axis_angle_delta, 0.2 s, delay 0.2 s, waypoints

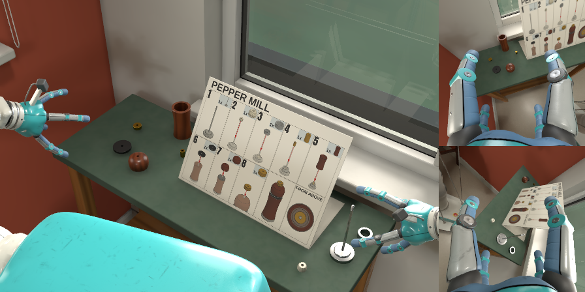R 369 -357 271, 28 80 -54, 94 -34 -2, 126, tips 0 -73 123, 72 0 123, 0 72 123, -72 0 123. L 420 363 295, 71 -37 -60, -8 -89 46, 126, tips 0 73 123, 73 0 123, 0 -73 123, -73 0 123. Camera -427 -298 1121, 71 24 -66, 32 -95 0

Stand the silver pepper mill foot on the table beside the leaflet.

right position: 0.0 0.0 0.0
left position: 2.2 1.6 -2.5; rotation: -0.56 0.42 0.71 10.4
